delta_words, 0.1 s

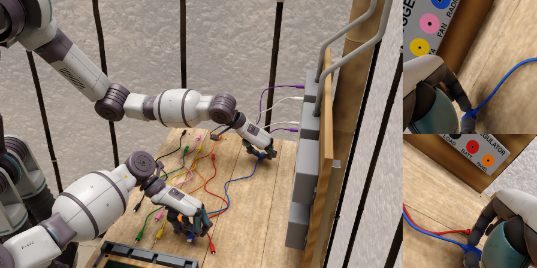R -20 852 828, 19 96 -20, 88 -26 -40, 3, tips 24 40 133, 28 72 135, 9 55 79. L 227 851 1234, 27 89 36, -87 7 49, 3, tips 24 -41 133, 27 -73 135, 9 -56 79. Base. Camera 872, 0 52 85, 100 0 0

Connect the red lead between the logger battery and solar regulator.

R left 16 up 17 away 4 tipnear 1 tipright 4 close 3t502516492i503484490m500501499 L left 1 up 18 tipaway 0 close 3t502492497i501507497m500499498 B500500500
